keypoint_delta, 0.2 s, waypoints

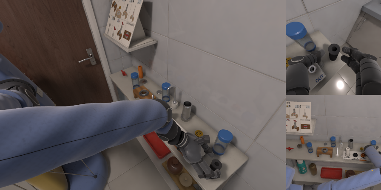R 220 606 259, 68 72 -14, -21 0 -98, 50, tips 0 -37 176, 15 36 178, -15 35 178. Base. Camera 716, -6 65 76, 100 9 0

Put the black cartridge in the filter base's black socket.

R513514497500498500501498500t500500500i500500500m500500500 B500500500
